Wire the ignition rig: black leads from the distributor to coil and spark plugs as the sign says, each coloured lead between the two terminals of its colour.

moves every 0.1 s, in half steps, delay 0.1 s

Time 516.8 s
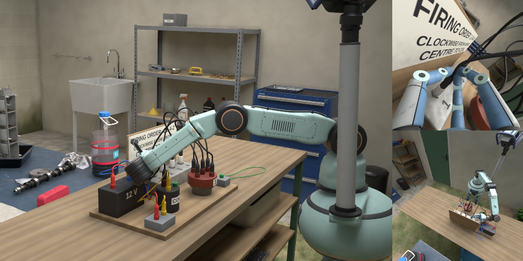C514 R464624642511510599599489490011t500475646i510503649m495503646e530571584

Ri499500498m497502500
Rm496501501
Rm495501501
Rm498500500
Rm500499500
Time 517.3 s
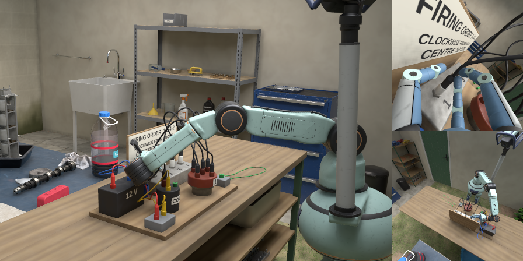C514 R464624642511511599599488490022t500466646i510506647m490506647e530572584

Rm502498500
Rm503497500
Rm504497500
R500500496m504497499
R495492472499496498500
R490478446499490498500m501498498
R487454428500486500500m498501499
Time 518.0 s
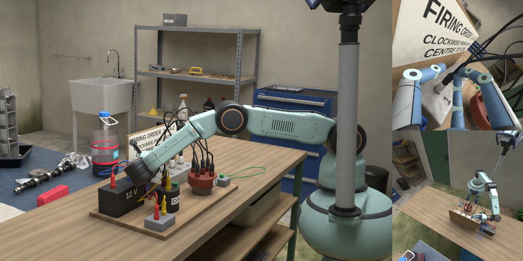C514 R463623638509511599599487492018t500466646i509505647m494503646e530571583

R487430423499486503500m498502500
R494410434498488507500m498502501
R501398448497490508500
R513392461498492507500
R523392472498494507500
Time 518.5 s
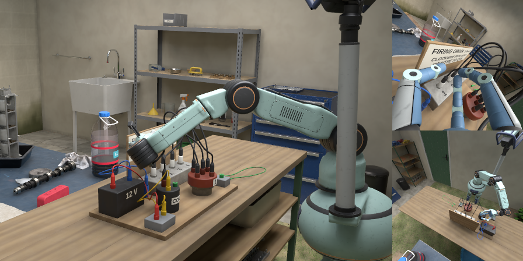C514 R461600621497512599600492504020t500466646i509505647m492504646e536552574

R536396482498492505500
R547402493498488505500
R555412502497482510500
R560428511494476513500
R567440523489472515500
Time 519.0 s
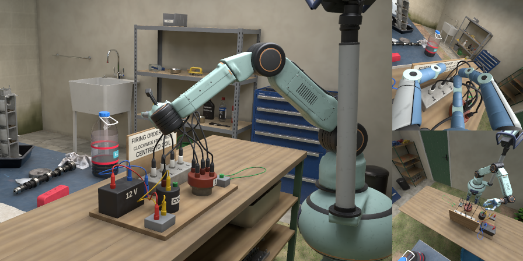C514 R473574618482514597598500518020t500466646i509505647m492504646e553523575

R576448537484472519500
R586464550479476523500
R591476559473476525500
R595488568468480528500
R595500573464486529500
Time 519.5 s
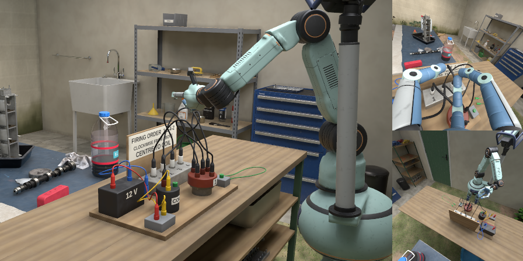C514 R495564630454524586588526540020t500466646i509505647m492504646e587498586

R589514575460492529500
R583526577457498527500
R577536577456506524500
R571544573453510518500
R564552572452514514500
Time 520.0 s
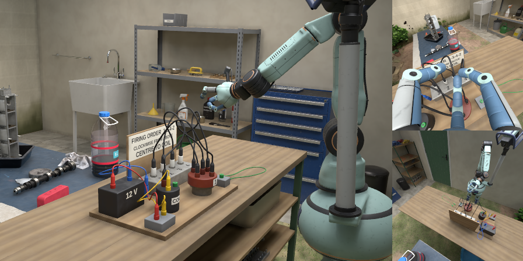C514 R518570650443541571575561525020t500466646i509505647m492504646e618491590

R557556570451516512500
R550562562452518508500
R543566556452520504500
R535570553451520502500
R530572550451518500500
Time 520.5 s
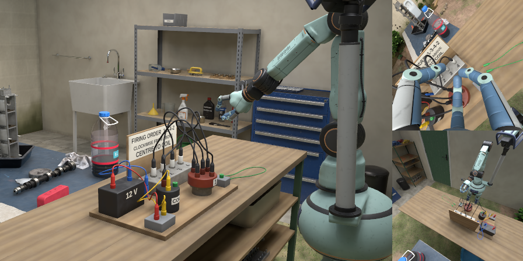C514 R532587667449565556570570483020t500466646i509505647m492504646e617491589

R527576547451518495500
R525580542453518495500
R521584539453520490500
R519584538453518488500
R516586537454518488500
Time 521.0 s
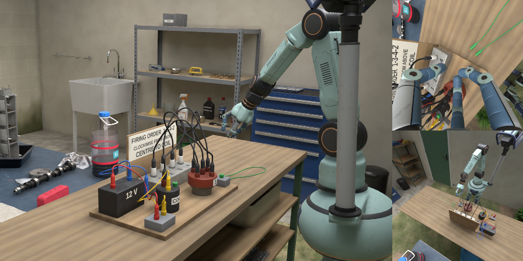C514 R539609678460587528566548442020t500466646i509505647m492504646e603495607

R514590537456518485500
R513596538457516482500
R512602536457516482500
R509598529463514482500
R505586519473510485500
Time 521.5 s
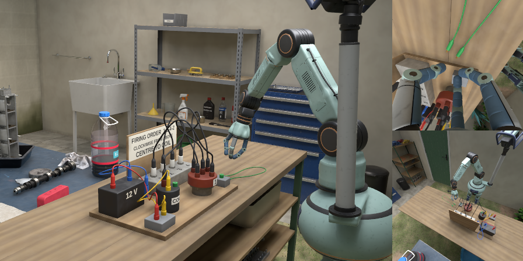C514 R544636687476597493559509420020t500466646i509505647m492504646e589512635

R501568508483504489500
R497550499492500495500
R497526497
hold
hold
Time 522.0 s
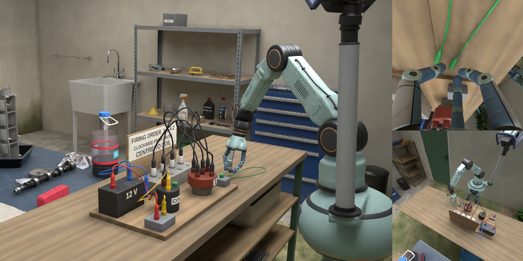C514 R544650688483597482557495418020t500466646i509505647m492504646e583526648

hold
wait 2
R500500500499500498500
hold
R500500500500500500500
hold
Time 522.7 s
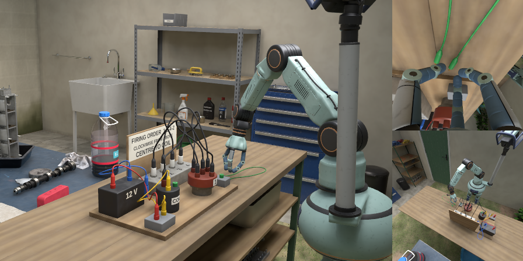C514 R544650688483597482557494418020t500466646i509505647m492504646e583526648

R499502498
R499512496
R495522493502498499500
R493532492502496499500
R493536494502496499500
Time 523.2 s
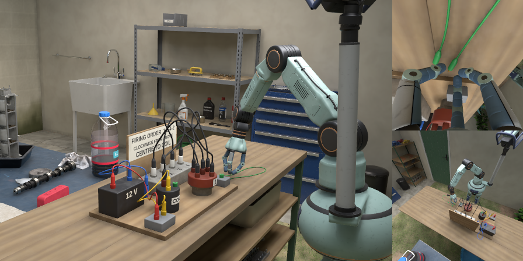C514 R543652688483597482557495418020t500466646i509505647m492504646e582527648

R498532494501496497500
R499520498
R500512500
hold
hold
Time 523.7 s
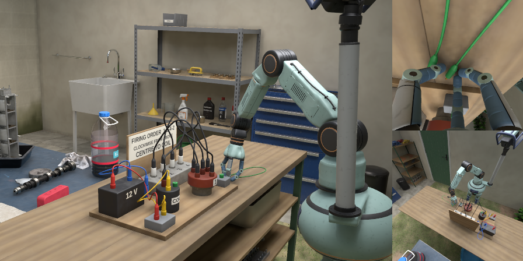C514 R543659687485597483559495420020t500466646i509505647m492504646e579531650

hold
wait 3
R502504499t500505500i495498500m504498500
R502506499
R500506500t500505500i495497500m504498500
Rt500505500
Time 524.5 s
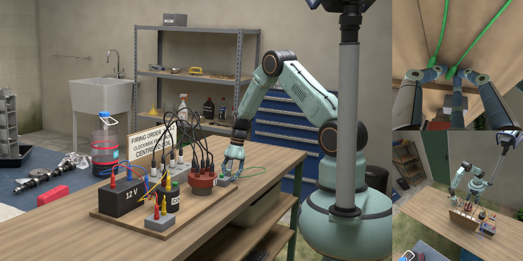C514 R543659687485597483559495420014t500470646i506504647m493503647e579531650

Rt500505500
Rt500505500
Rt500505500
Rt500503499i494497497m508497496
Rt500510495i484491489m518491488
Rt500518491i475486480m527486479
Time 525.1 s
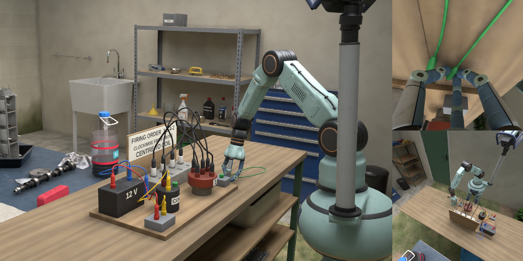C514 R543659687485597483559495420009t500476647i505503648m493503648e579531650

Rt500520490i473485477m529485476
Rt500519491m528486477
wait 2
R500476500503496503500
R500452500505492509500
R500450500504478516500t500512495i480489485m522490485
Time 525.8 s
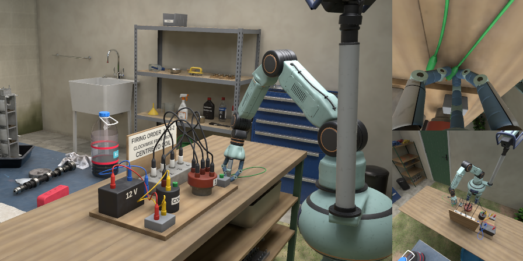C514 R543658687484597483560496420006t500478645i504502646m494501647e580530649

R502464499500462522500i480489486m521490485
R500470500499456526500t500513494i479489484m522490484
R499476498502456527500t500516493i477487482m525488481
R500478496505456530500t500518492i474486479m527487479
R500480496506458532500t500518491i473486478m528486477
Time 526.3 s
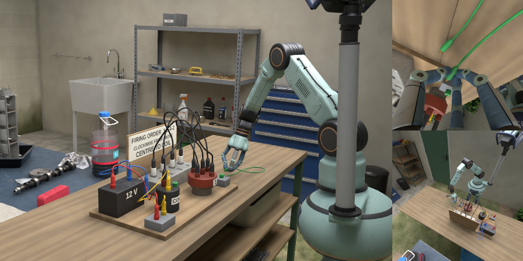C514 R542648686471593478582512444006t500478645i504501647m494501647e586524648

R500480496508460531500
R500482496510460532500t500518491
R498484494513462534500
R498484494513464534500
R499484492516464535500
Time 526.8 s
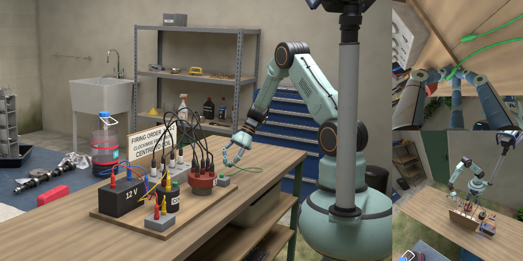C514 R542642684453584472588543480005t500478645i504502646m494501647e591523650

R499486492518466536500
R497486493521468537500
R499488492523470538500
R498488490525472537500
R498488490527474537500
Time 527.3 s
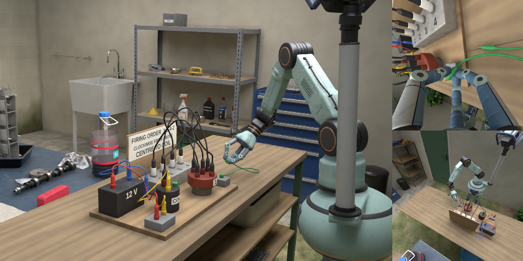C514 R541637682436570469569570516005t500478645i504502646m494501647e595524652

R496488491529476536500
R496488489531478535500
R498488488533480536500
R498490488535484536500
R495490487536486533500
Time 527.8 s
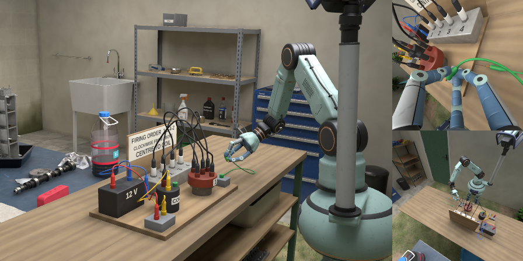C514 R539633679421555472537578550005t500478645i504502646m494501647e598525654

R495490487538486532500
R494490485542488531500
R494490485543492528500
R496488484545492528500
R494488485546494525500
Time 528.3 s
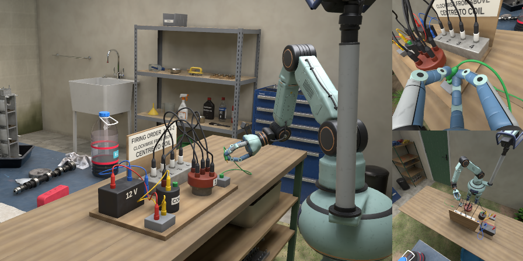C514 R538630676410539480509560580005t500478645i504502646m494501647e599526655

R493490483547496522500
R493490481547496521500t500516493i476487481m526488481
R492490479548498518500t500517492i475486479m527487479
R491492478547498516500t500518491i474485478m528486477
R488500475541498512500t500513495i480489485m522490485
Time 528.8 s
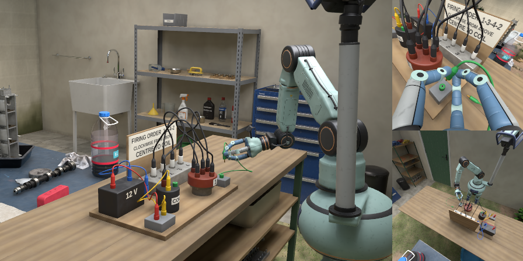C514 R536627672404526492497519598006t500478645i504502646m494501647e597527655

R488514475531498507500t500512495i480489486
R492530484
R498538494500498500500
R500526500
R500510500497500499500
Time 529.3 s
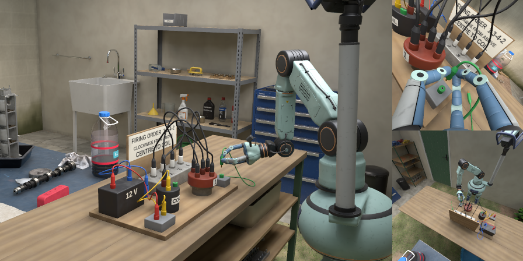C514 R533632667403522496495498600006t500478646i504501647m494501647e593532658

hold
hold
hold
hold
hold
